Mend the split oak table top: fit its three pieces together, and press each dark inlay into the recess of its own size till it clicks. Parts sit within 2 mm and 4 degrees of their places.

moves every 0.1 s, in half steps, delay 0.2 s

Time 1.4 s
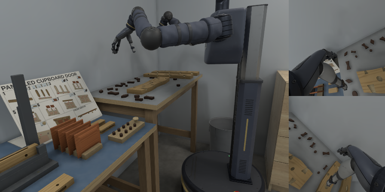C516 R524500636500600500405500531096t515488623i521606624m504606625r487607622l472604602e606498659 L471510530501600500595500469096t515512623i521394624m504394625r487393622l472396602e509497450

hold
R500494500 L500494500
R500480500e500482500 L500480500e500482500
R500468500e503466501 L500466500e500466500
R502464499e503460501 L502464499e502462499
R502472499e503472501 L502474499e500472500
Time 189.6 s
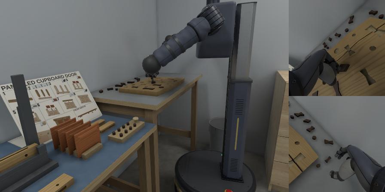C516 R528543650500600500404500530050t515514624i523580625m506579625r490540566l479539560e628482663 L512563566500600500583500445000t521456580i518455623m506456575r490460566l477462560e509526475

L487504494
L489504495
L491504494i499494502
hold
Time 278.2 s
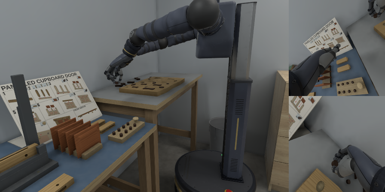C516 R453560554495600501405494530018t515531624i524563625m506564625r490542557l479541552e534501604 L471543466500600500595500470000t564404580i523419605m505416611r487422606l468431591e546483398

R555508474e505508508
R532512486
R513510494
R503504498
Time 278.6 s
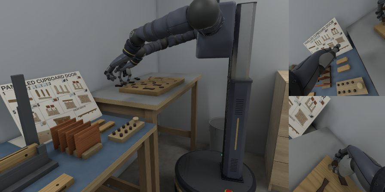C516 R467561547495600501405494530018t515531624i524563625m506564625r490542556l478541551e535502608 L471543466500600500595500470000t564404580i523419605m505416611r487422606l468431591e546483398

hold
hold
R500510500500498500500
R500520500
R500520500
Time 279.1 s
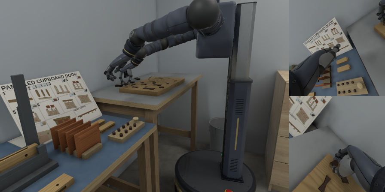C516 R468561547495600501405495530018t515531624i524563625m506564625r490542556l478541551e536503608 L470543466500600500595500470000t564404580i523419605m505416611r487422606l468431591e546483398

R500512500
R501508502
R501506502
hold
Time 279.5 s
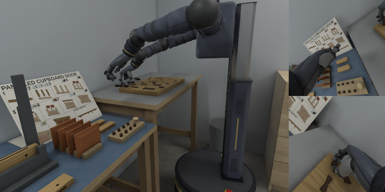C516 R468565547495600501405495529018t515531624i524563625m506564625r490542556l478541551e536505607 L470543466500600500595500470000t564404580i523419605m505416611r487422606l468431591e546483398

R500504500
hold
hold
R498500501t501508498i499495499m500496498r500501500
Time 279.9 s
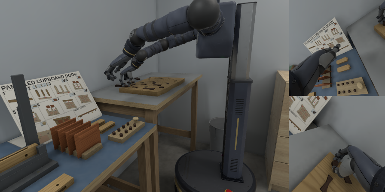C516 R468566547495600501405495529018t515531624i524563625m506564625r490542556l478541551e536505607 L471543466500600500595500470000t564404580i523419605m505416611r487422606l468431591e546483398

R498498501t501506499i500496499m500497499
Rt501504499i500497499r500500501l500500501
R500498500t501503500m500498500r500499502l500500502
Ri499498500r500499503l501499503
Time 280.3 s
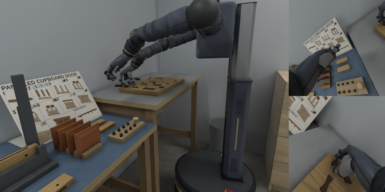C516 R468566547495600501405495529018t515530624i524563625m506564625r490543556l478541551e536505607 L471543466500600500595500470000t564404580i523419605m505416611r487422606l468431591e546483398

Rt500503500i499499500m500499500r500499503
Rt500502500
Rt500501500i500499500r500500499l500500499
Rt500499500i501500500m500501500
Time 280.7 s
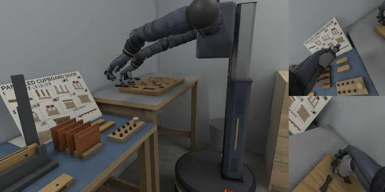C516 R468565547495600501405495529019t516529625i524564625m506564625r490542559l479541554e536505607 L471543466500600500595500470000t564404580i523419605m505416611r487422606l468431591e546483398

Rt500498500i501502500m500502500
Rt500497500i500504500m500504500l500501499
Rt500496500m500504500
hold
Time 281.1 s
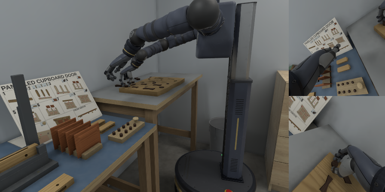C516 R467565547495600501405495529022t515527625i524564626m506565625r490542558l478541553e536505607 L470543466500600500595500470000t564404580i523419605m505416611r487422606l468431591e546483398

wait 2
Rt501499499
hold
Rr500500501l500499501
Rt499500500i500501500r500500503l501498503
